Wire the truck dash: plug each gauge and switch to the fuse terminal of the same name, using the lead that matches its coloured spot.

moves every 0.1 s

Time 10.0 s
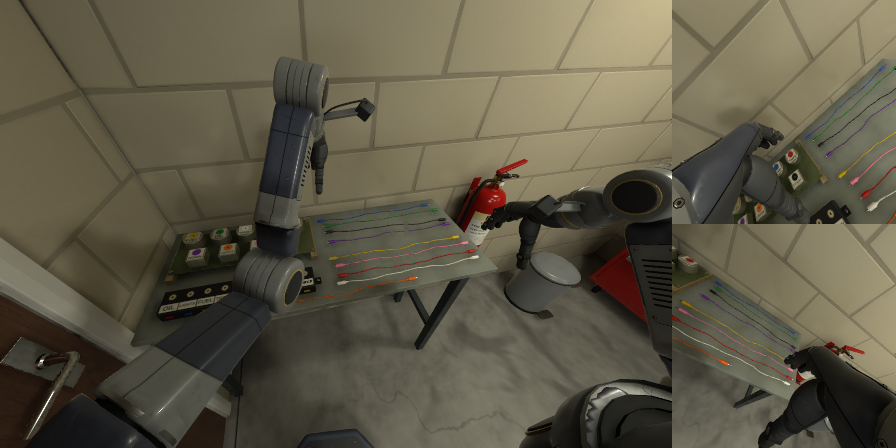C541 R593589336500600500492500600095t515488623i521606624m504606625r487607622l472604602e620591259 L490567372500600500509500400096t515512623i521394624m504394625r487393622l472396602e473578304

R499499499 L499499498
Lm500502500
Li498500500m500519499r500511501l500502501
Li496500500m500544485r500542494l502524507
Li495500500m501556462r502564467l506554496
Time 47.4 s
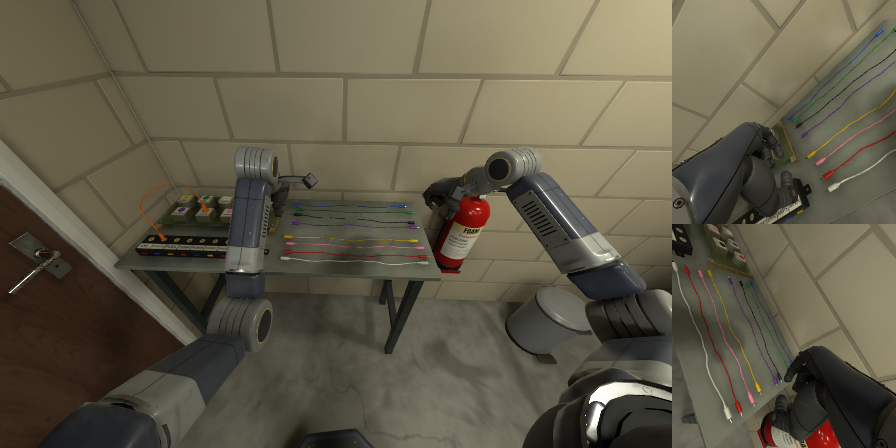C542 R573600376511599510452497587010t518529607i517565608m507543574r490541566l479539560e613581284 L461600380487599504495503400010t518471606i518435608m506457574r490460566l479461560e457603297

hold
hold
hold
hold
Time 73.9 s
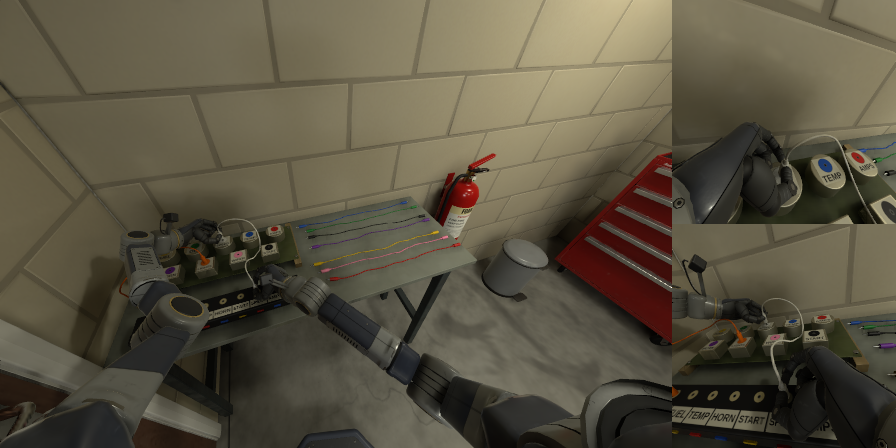C541 R441643342424565492484493598001t519534606i522556608m507545563r490543556l478542551e550629278 L402636390570566527532504406002t519466606i519443608m506455563r490457556l478458551e426602296

hold
L501505498
L501504499
hold
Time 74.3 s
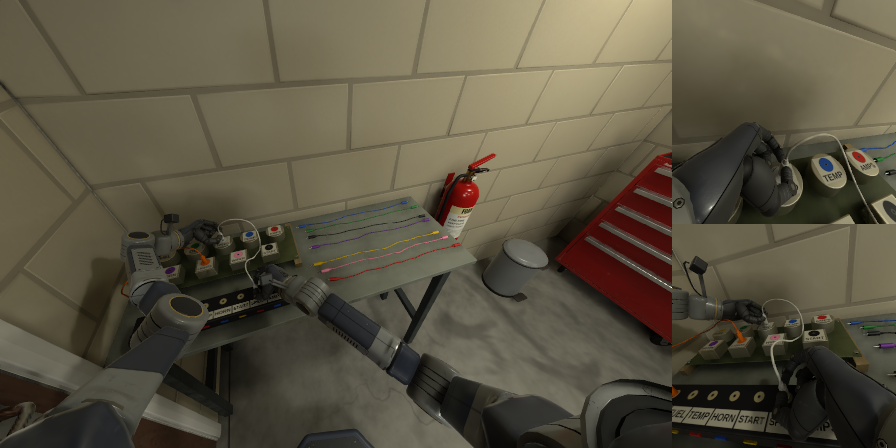C541 R441643342424565492484493598001t519534606i522556608m507545563r490543556l478542551e550629278 L402636390570566527532504406002t519466606i519443608m506455563r490457556l478458551e426602295

L501503498
hold
hold
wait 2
R501499499t500508496i499492495 L501500498t499492496i501508496
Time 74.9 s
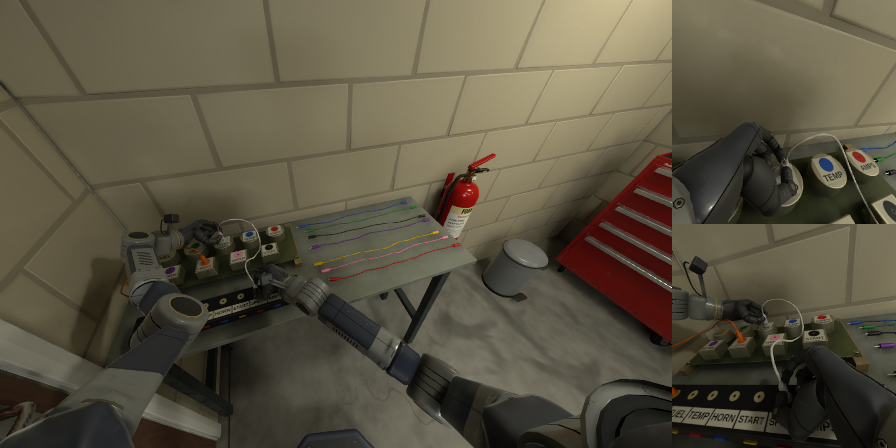C541 R441643342424565492484493598001t519534606i522556608m507545563r490543556l478542551e550629278 L401636390570566527533504406002t519466606i519443608m506455563r490457556l478458551e426602295

R501498499500500500500t500501500i500499500 L501497499500500500500t500499500i500501500
R500494499498500500500t500498500i500501500 L502493499500500499500t500501500i500499500
R500490499497500501500t500497500i501503500 L502489499499500497500t501503500i500497499
R500486498496500502500t501496499i501503499 L501486499499500496500t501504500i500497499
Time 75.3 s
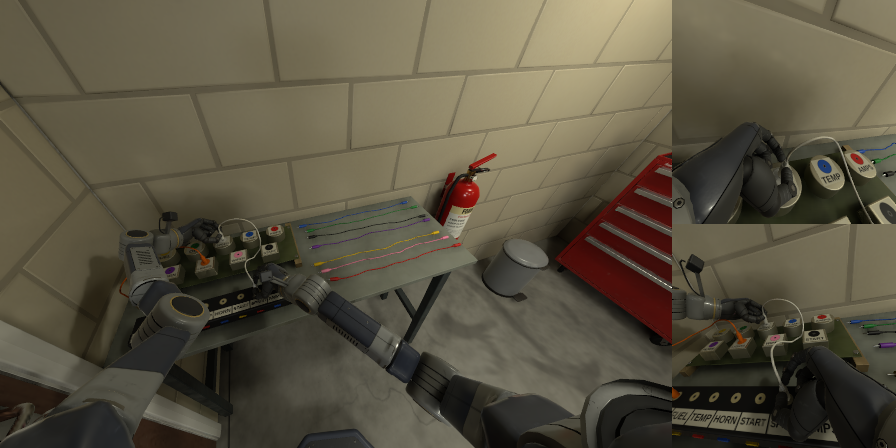C542 R441641341424564490484496599003t518532606i521557608m507545563r490543556l478542551e550628279 L402634390571565526533503405004t519467607i518442608m506455563r490457556l478458551e427602295

R501487498496500501500 L501487498499500496500t500503500i499496500m500500501
R501492498t499500500i499504500m500499505r500498503l501498502 L502492498499500498500t499500500m500501505r500500503l500500503
Ri498503500m500498507r500499503l500499503 Lt498499500m500502507r500502506l500501504
Ri497502500m500498508r500498506l500499504 Li500499500m500502508r500501504l501502506
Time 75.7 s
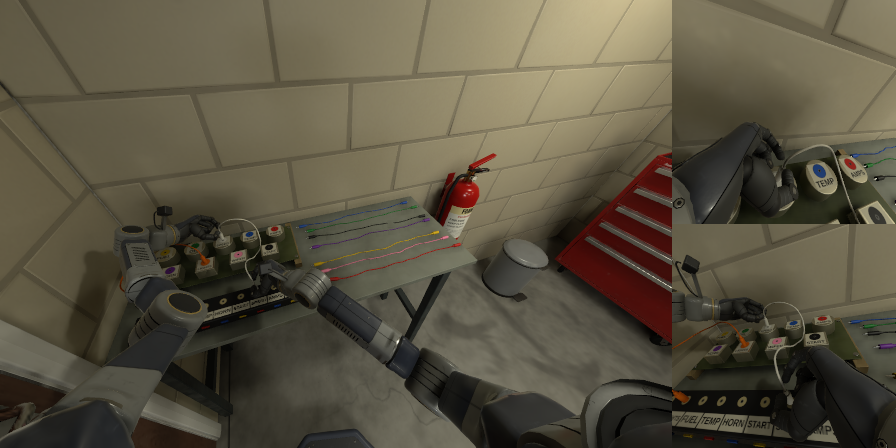C541 R441638341424563488484500599006t518531606i521562608m507543567r490542558l478541553e549628280 L402631389573563525533500405007t519469607i518438608m506456567r490458559l478459553e426601296

Rm499500506r500499503l500499503 L501499499m500500506r500502505l501501503
Ri498500500m499501504l501498504 Lm500500504r500501504
Rr500500502 Lr500502503l500500502
Rt500504500i500496500m500500502r500499505l501499504 Lt499495500i500504500m500500502r500500503l501501503
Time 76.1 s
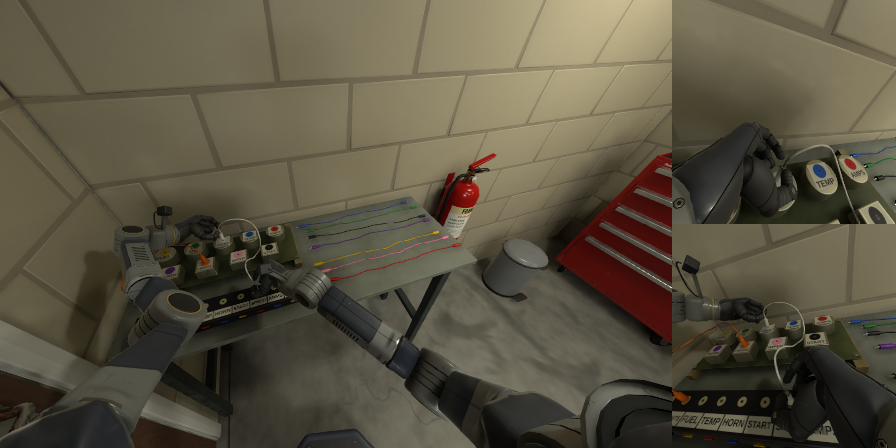C541 R441638341424563488484500599006t518531606i518562607m506544573r490541562l478539557e549628280 L402631389573563525533500405007t518469607i518438608m506457573r490460564l478460557e426600296

R500500500t500505500 L502499500i501505500r500500502
R500500501i500495500 L503499500t500495500
R500500501i500495500 Li500505500
Ri500495500 L502500499i500505500
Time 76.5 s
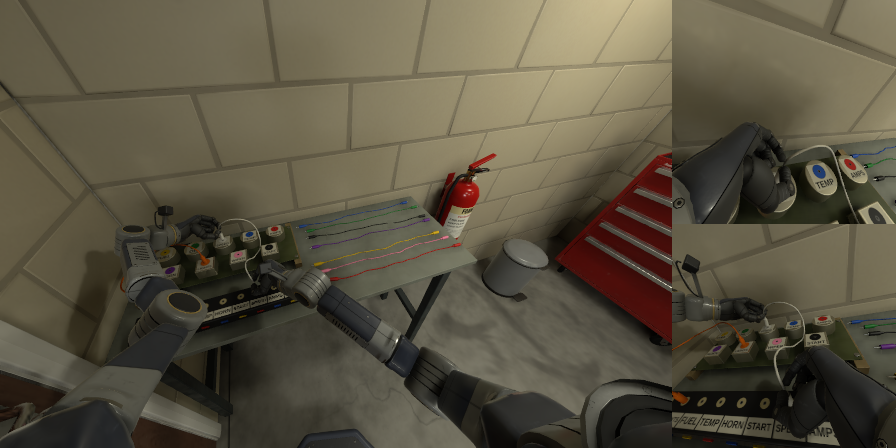C541 R441638342423563488484500599000t518536606i518557608m506543574r490540566l479539560e549627281 L402631390573563525533500405000t517464607i519443608m506457574r490460566l479461559e426600296

R501500499t500501500i501495500 Li500505500
R501501499t500502500i501495500 L501500499t500498500i501505500
R502502499t500503500i501495499 L501502498t500497500i501505499
R502504499t499498500i500495499 L501504498t500496500i501505499
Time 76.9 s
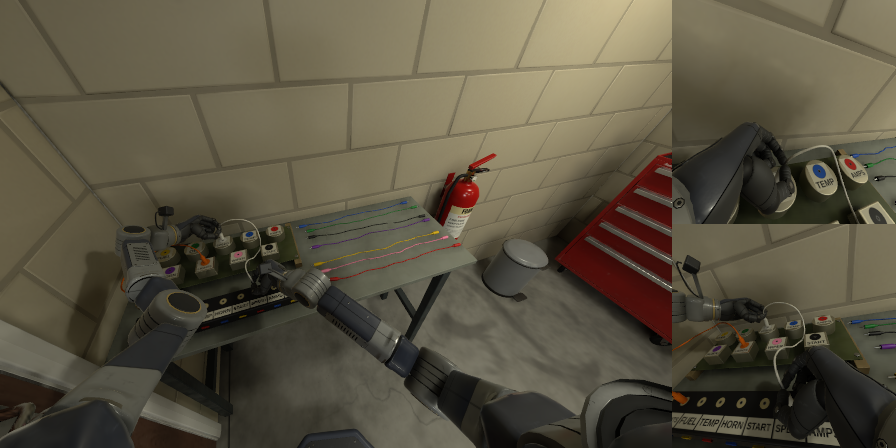C541 R441638342423563488484499599000t518537606i519552608m506543574r490540566l479539560e549627281 L402632390573563525533500405000t518463607i519448608m506457574r490460566l479461559e426600296

R502507499t499500500i500499500 L501507498t500500499i500501499
R501511499499500500500t500503498i501497498m500500499r500500499l500501499 L500510498t500497498i501504498m500500499r500500499
R501513499t500507497i501495496m500500497r500500497l500500498 L500514499t500494496i501507496m500500497r500500497l500500498
R501513500t500509496i501492495l501500497 L501515499t499491496i501509495
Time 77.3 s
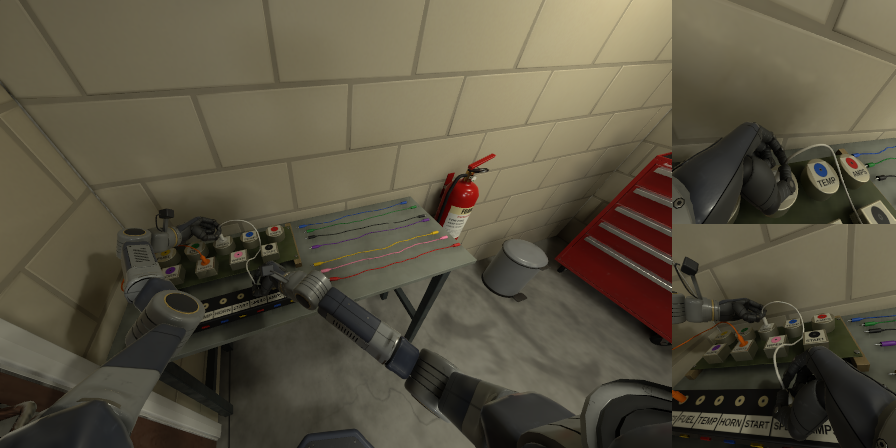C541 R441640342423562488484499599000t518536606i520553608m506543573r490540565l479539559e549628281 L401633391573563526533501406000t519462606i520448608m506457573r490460565l479461559e424600297

R501515500m500500497r500500497l501500497 L502517498m500500497r500500497l501500497
R501516499m500500497r500500497 L502519498t499492497m500500497r500500497
Rm500500497r500500497l501500497 Lt498495498i498506497m500500497r500500497l501499498
Lt497497500i497504499m500500497r500500497l500500498
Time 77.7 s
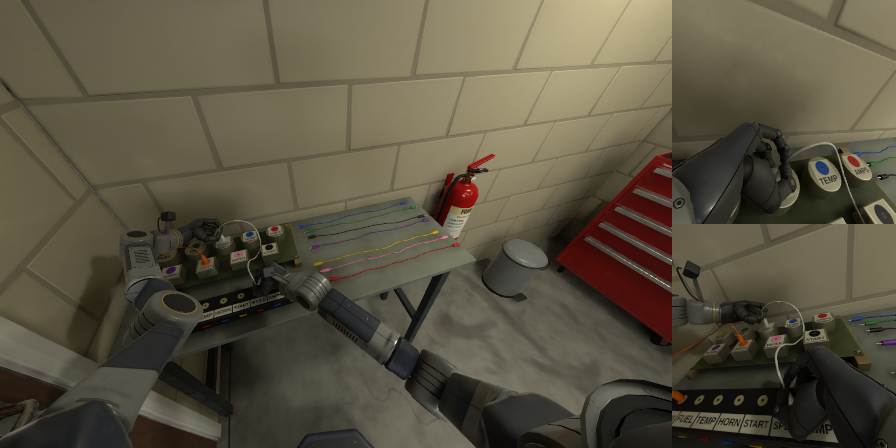C541 R440641343422562489484498599000t519537605i519553608m506543569r490540561l479539556e549628281 L401635391573563527533502406000t521461605i522449607m506457569r490460562l479461556e423600297

Rt500508497m500500497r500500497l500500498
Rm500500497l500500498 Lt498496500i500505498m500499498r500499499l500499499
hold
Rm500500497r500501498l500501498 Lt498494499i501506497m500499498r500499499l500499499
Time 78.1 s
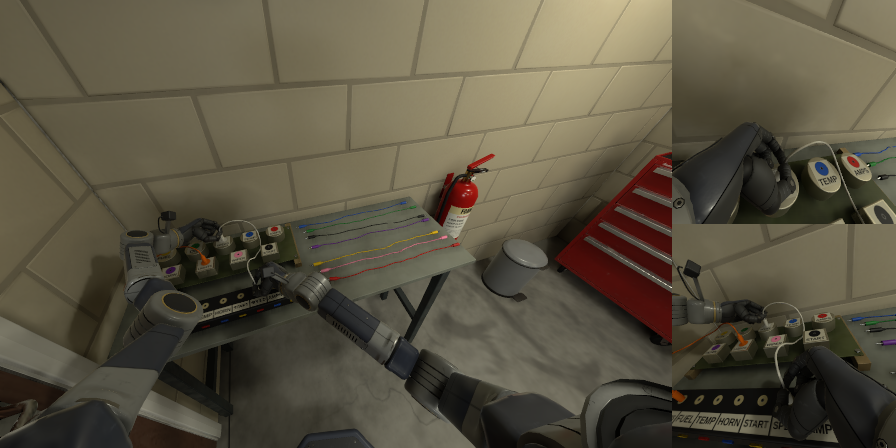C541 R440641343422562488484498599000t519537605i519553608m506543565r491540558l479540552e548628281 L401634391573563527533502406000t520462604i520448607m506455566r490459560l479459554e423600297

hold
L500513498i501507497r500499498l500500499
R501507499499500499500t500504498i501496497m500500501r500500501l500500501 L501506499499500500500t498497500i500502498m500501501r500500501l500500501
R501501499500500500500t499498500i499505499m500500506r499500506l500499503 L501499499500500500500t498504502i499494500m500501505
R502498499t499493501i498511500m500500509r500499505l500499506 L500498498t498509503i499488500m500501507r500501507l501502506
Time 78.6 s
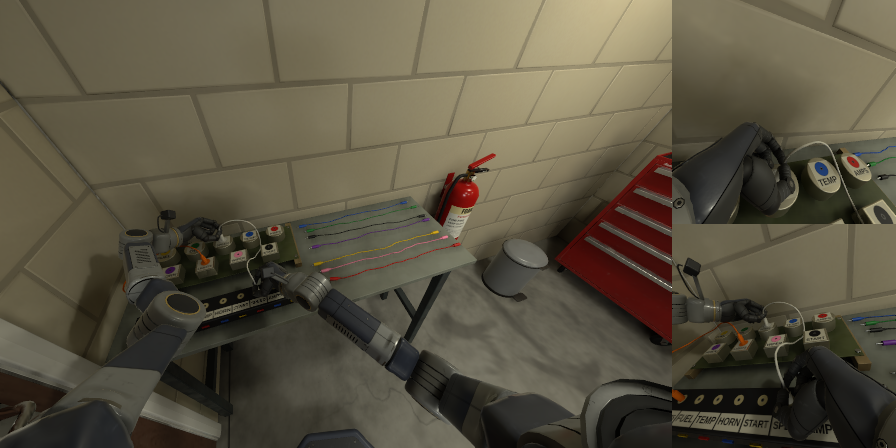C541 R441641342422562488484498599000t519536605i519555607m506543568r490540561l479539554e549628280 L402634390573563527533502406000t519463605i519445607m506456569r490459560l478459554e425601296

R504496499t499492502i498512501m500500508 L498496497t498510503i498487501m500500506
R508492499t499492502r500500502 L496492496t499508502m500500504l500501504
R512488499t500497500i500503500r500500502l500500502e508498502 L492487494t499503499i499497500
R514484500 L490483493t500500499
